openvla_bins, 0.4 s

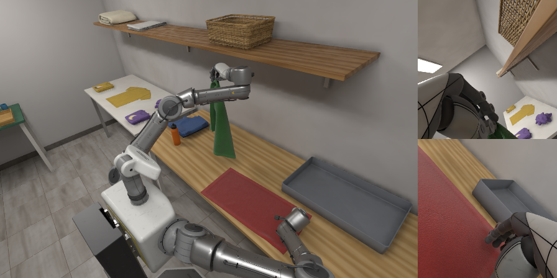R 430 433 1162, 11 79 60, 46 -58 68, 87, tips 10 1 135, 25 102 136, 6 105 135, -11 103 131. L 43 -316 1210, -31 31 90, 49 86 -13, 0, tips 19 -50 132, 27 -61 136, 6 -61 135, -11 -54 132. Base. Camera 1131, -9 -81 -58

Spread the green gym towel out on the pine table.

108 71 124 145 100 102 201 129 123 126 128 129 127 128 124 128 128 126 128 128 131 130 128 128 128 0 128 128 128 128 128 128 128 128 128 128 128 128 128 128 128
